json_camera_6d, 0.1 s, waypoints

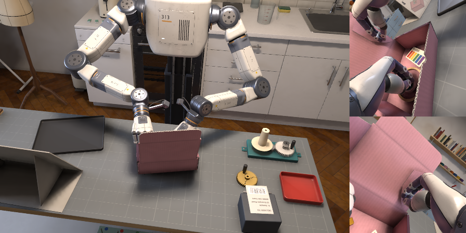R -98 133 1124, 7 99 12, 14 11 -98, 0, tips 15 41 123, 24 50 125, 6 48 124, -10 43 56, -22 42 51. L 2 143 1267, -10 81 57, 73 -34 60, 0, tips 14 -47 122, 23 -47 124, 5 -48 124, -10 -43 56, -22 -42 51. Base. Camera 1802, 2 -77 -63
{"right": {"position": [-0.098, 0.133, 1.124], "rotation": [0.988, -0.081, 0.132, 0.141, 0.109, -0.984], "gripper": 0.000, "thumb": [0.015, 0.041, 0.123], "index": [0.024, 0.050, 0.125], "middle": [0.006, 0.048, 0.124], "ring": [-0.010, 0.043, 0.056], "little": [-0.022, 0.042, 0.051]}, "left": {"position": [0.002, 0.143, 1.267], "rotation": [-0.682, -0.474, 0.557, 0.725, -0.336, 0.601], "gripper": 0.000, "thumb": [0.014, -0.047, 0.122], "index": [0.023, -0.047, 0.124], "middle": [0.005, -0.048, 0.124], "ring": [-0.010, -0.043, 0.056], "little": [-0.022, -0.042, 0.051]}, "base": [0.000, 0.000, 0.000]}

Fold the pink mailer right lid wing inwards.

{"right": {"position": [-0.097, 0.137, 1.119], "rotation": [0.988, -0.080, 0.132, 0.141, 0.111, -0.984], "gripper": 0.001, "thumb": [0.015, 0.044, 0.122], "index": [0.024, 0.050, 0.125], "middle": [0.006, 0.049, 0.125], "ring": [-0.010, 0.042, 0.060], "little": [-0.021, 0.040, 0.054]}, "left": {"position": [0.004, 0.151, 1.274], "rotation": [-0.682, -0.476, 0.555, 0.726, -0.351, 0.592], "gripper": 0.000, "thumb": [0.018, -0.067, 0.112], "index": [0.020, -0.038, 0.120], "middle": [0.005, -0.037, 0.118], "ring": [-0.010, -0.042, 0.057], "little": [-0.022, -0.042, 0.051]}, "base": [0.000, 0.001, 0.001]}
